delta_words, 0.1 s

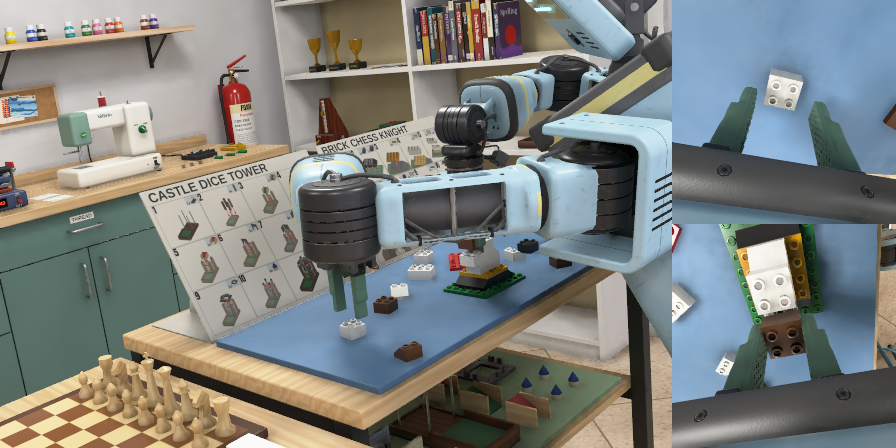R 196 396 1436, 0 100 1, 71 1 -70, 31. L -32 445 1283, 0 100 0, 59 0 -81, 48. Base. Camera 1328, -3 23 97, 99 12 0

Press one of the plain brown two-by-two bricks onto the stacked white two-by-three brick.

R right 1 down 6 tipaway 0 close 30 L tipaway 0 B500500500
